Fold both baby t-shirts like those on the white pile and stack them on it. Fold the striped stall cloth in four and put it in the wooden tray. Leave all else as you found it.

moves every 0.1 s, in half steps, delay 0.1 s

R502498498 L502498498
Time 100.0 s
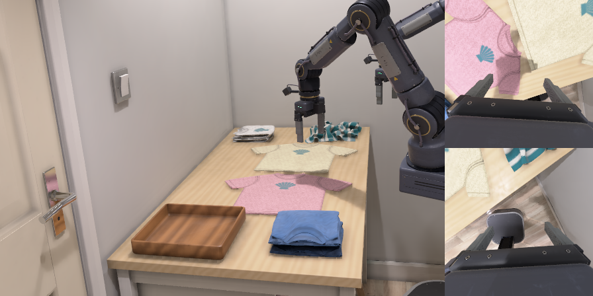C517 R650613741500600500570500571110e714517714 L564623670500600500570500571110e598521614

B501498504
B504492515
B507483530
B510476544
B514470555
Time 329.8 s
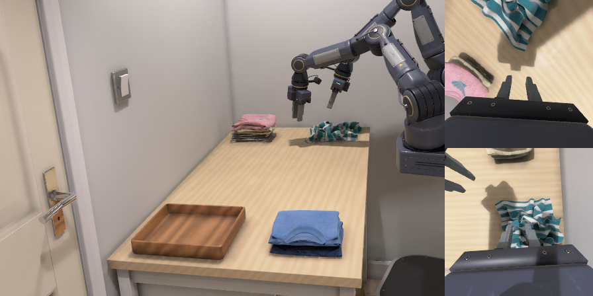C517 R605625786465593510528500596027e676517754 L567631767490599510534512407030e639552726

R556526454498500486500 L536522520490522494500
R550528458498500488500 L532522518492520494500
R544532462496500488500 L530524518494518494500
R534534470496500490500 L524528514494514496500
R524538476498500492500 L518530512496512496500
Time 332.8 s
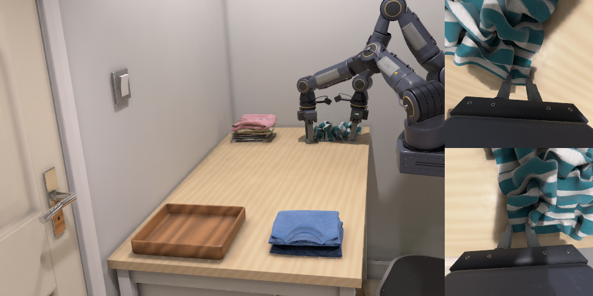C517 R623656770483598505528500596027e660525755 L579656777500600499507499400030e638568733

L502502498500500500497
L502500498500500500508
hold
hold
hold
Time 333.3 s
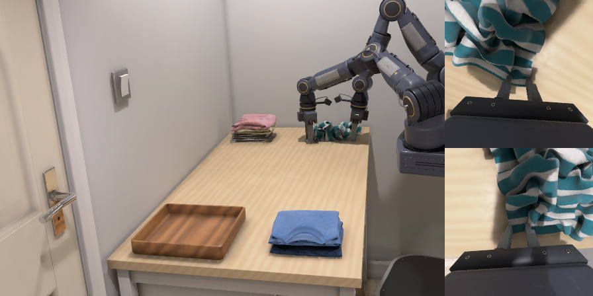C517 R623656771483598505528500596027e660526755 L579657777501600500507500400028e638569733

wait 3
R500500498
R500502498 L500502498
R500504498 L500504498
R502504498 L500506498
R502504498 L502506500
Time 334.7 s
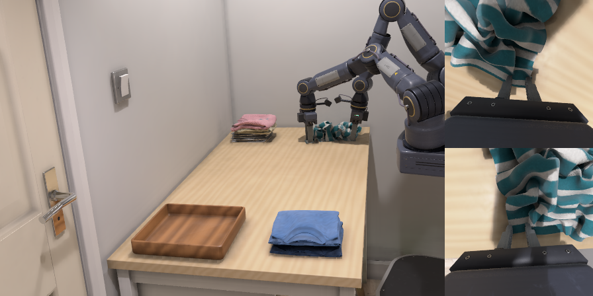C517 R623657771483598505528499596027e659526755 L579658777500600500507500400028e637570733

L500504500
R502504500500500500490 L502504502500500500490
R502504502500500500490 L502504502500500500490
R502502500
R502502500 L500504500
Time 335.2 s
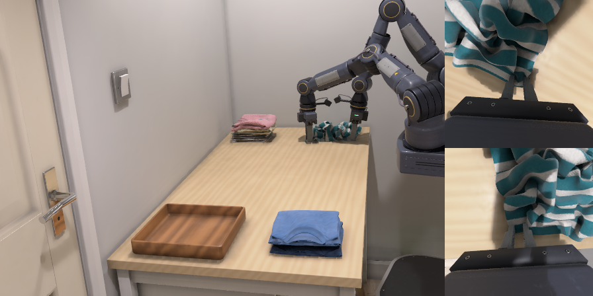C517 R623657771484599505528499596017e659526755 L579658778500600500507500400018e637570733

R502502500498500500495 L502504500500500500494
R502502500 L502504500
R502504500500500502497 L502504500500500500497
hold
R504502500500500500497 L502504500500500498497
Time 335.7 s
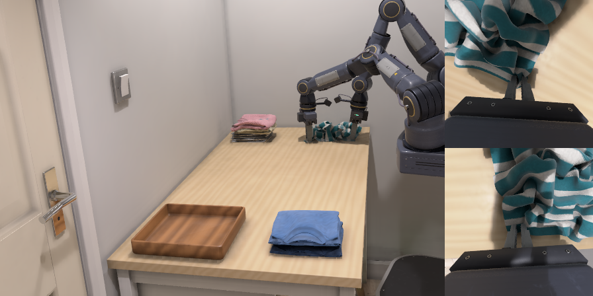C517 R623657772483598505528500596008e659526756 L579658778500600500507500400010e637570733

L502504502
R502504500498500500505 L500506502500500500497
hold
R504504502500500500495 L502504500
L502504502
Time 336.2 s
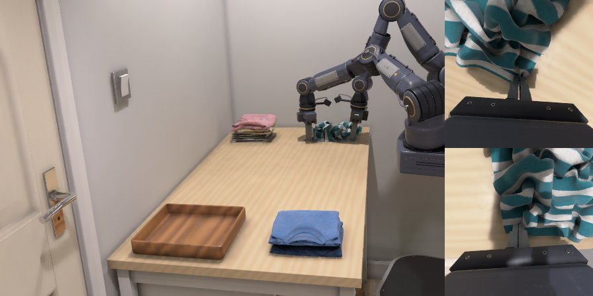C517 R624657772483598505528500596001e659526757 L579658779500600500507500400003e636571733

hold
R502502500
hold
R502504500
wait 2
R502496498498500496510
R504490498498500492513
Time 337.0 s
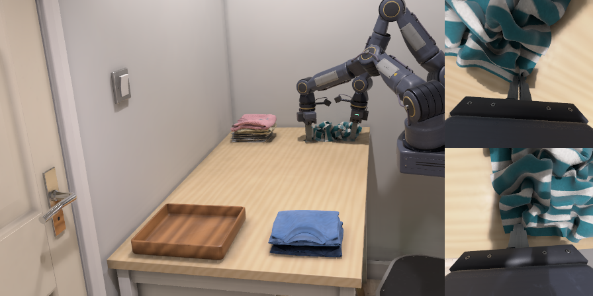C517 R624657773483598505528500596000e660526757 L579658779500600500507500400003e636571733

R502486496496500488500
R500486496496500486535
R498490494496500482500
R498496492496500482515
R498502494496500488500
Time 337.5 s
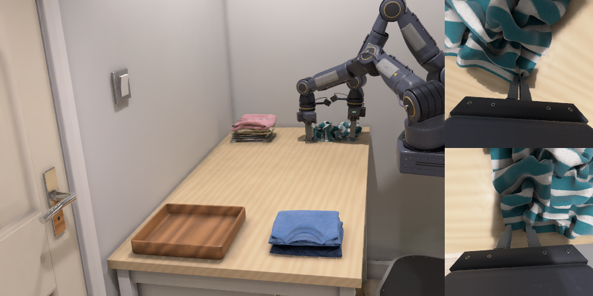C517 R624654772495600501528500596035e658526753 L579658779500600500507500400003e636571733

R500508498
R502510498
R500508498
hold
hold
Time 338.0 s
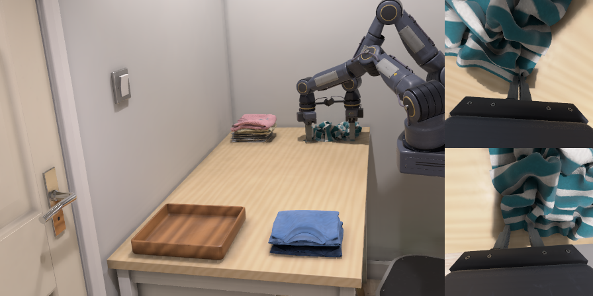C517 R624656771500600500528500596037e655528753 L579658779500600500507500400003e636571733

hold
R500498498500504500500
R500496498500508500500
R498490496500514500500
R496486496502522500497
R494486496502528500500
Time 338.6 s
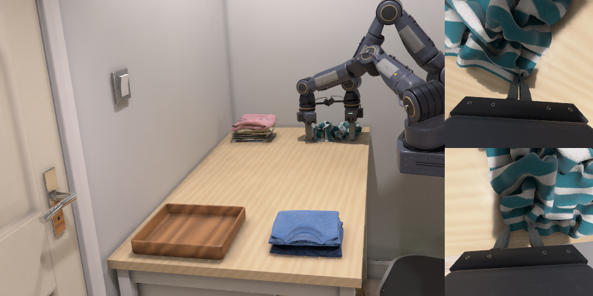C517 R623655771500600499534500594037e656528752 L579658779500600500507500400003e636571733

R496488496500532500500
R496492498500534500500
R496496498500532500500
R500498498500520500500
Re504498514
